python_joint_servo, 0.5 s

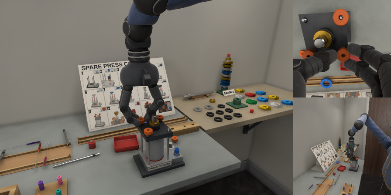R joints 137 11 -103 112 -68 41 114, 555 122 960, 0 0 -100, 17 99 0, 13, tips 0 -20 175, 15 18 177, -15 14 176. Torso joints 385. Base. Camera 56 308 1234, 86 -36 -36, -39 -92 -2
arm.servo_j([2.394, 0.190, -1.795, 1.960, -1.185, 0.717, 1.992])
arm.gripper.move(0.013)
arm.move_thumb(0.000, -0.020, 0.175)
arm.move_index(0.015, 0.018, 0.177)
arm.move_middle(-0.015, 0.014, 0.176)
torso.move(0.385)
base.move(0.000, 0.000, 0.000)

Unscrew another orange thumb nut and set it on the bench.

arm.servo_j([2.444, 0.179, -1.857, 1.959, -1.104, 0.746, 1.354])
arm.gripper.move(0.000)
arm.move_thumb(0.000, -0.005, 0.169)
arm.move_index(0.015, 0.006, 0.173)
arm.move_middle(-0.015, 0.008, 0.173)
